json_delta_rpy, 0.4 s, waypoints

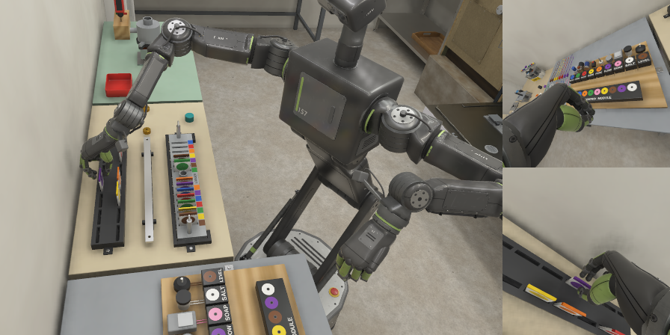R 611 -354 74, -1 0 -100, 87 -50 -1, 18, tips 15 30 125, 24 63 126, 6 63 125, -10 40 66, -22 39 60. L 382 363 206, 1 0 -100, -100 0 -1, 0, tips 15 -42 124, 24 -50 125, 6 -50 125, -10 -42 60, -22 -40 55. Base. Camera 920 558 947, -53 -51 -67, -75 66 9

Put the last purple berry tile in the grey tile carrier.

{"right": {"position": {"x": -0.3, "y": 0.1, "z": -1.0}, "rotation": {"roll": -0.1, "pitch": -0.3, "yaw": -0.1}, "grip": 0.16, "thumb": {"thumb_x": 0.0, "thumb_y": 2.9, "thumb_z": 0.0}, "index": {"index_x": 0.0, "index_y": -3.0, "index_z": 0.0}, "middle": {"middle_x": 0.0, "middle_y": -2.5, "middle_z": 0.0}, "ring": {"ring_x": 0.0, "ring_y": 0.0, "ring_z": 0.1}, "little": {"little_x": 0.2, "little_y": -0.1, "little_z": 0.0}}, "left": {"position": {"x": 0.1, "y": 0.3, "z": -0.1}, "thumb": {"thumb_x": 0.0, "thumb_y": -1.8, "thumb_z": -1.3}, "index": {"index_x": -1.0, "index_y": 1.0, "index_z": -0.1}, "middle": {"middle_x": -0.1, "middle_y": 1.1, "middle_z": -0.5}, "ring": {"ring_x": -0.1, "ring_y": -0.1, "ring_z": 0.0}, "little": {"little_x": 0.3, "little_y": 0.0, "little_z": 0.1}}, "base": {"forward": -0.1, "left": 0.1, "turn_left": 0.0}}
